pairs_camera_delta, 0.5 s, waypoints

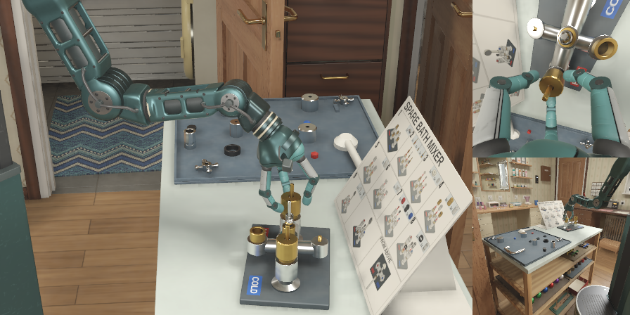R 112 84 1583, 23 88 42, -90 2 44, 47, tips 0 -32 153, 28 16 152, -27 16 152. Base. Camera 956, -1 -88 -48

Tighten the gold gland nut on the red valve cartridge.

position x=+0 y=+0 z=+1 rotation rx=+1.1 ry=+4.1 rz=+2.1 grip=-23 thumb thumb_x=+0 thumb_y=+12 thumb_z=-3 index index_x=-11 index_y=-6 index_z=-4 middle middle_x=+11 middle_y=-6 middle_z=-4 | base forward=+0 left=+0 turn_left=+0.0
